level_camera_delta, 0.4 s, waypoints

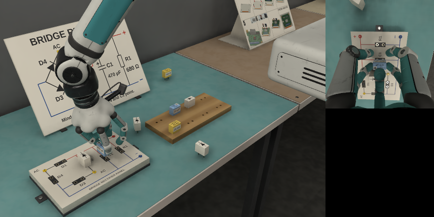R -148 558 721, 16 97 18, -17 21 -96, 38, tips 0 -37 146, 35 -11 147, 14 19 148, 12 -17 93, -23 -7 148. Camera 632, 0 53 85, 100 -1 0

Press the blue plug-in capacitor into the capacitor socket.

R501505501500502499485t500501500i501500500m489491494r500500500l512507494
